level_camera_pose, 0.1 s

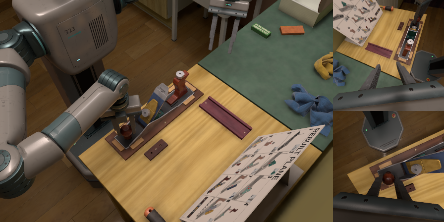R -165 901 519, 0 100 0, 98 0 20, 40. L 175 767 779, -14 86 -48, -96 0 27, 58. Base. Camera 959, -2 83 55, 100 3 0
R459725380500600500598500520040 L544692445486586452404500527058 B500500500

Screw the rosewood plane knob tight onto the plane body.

R459725380500600500593500462001
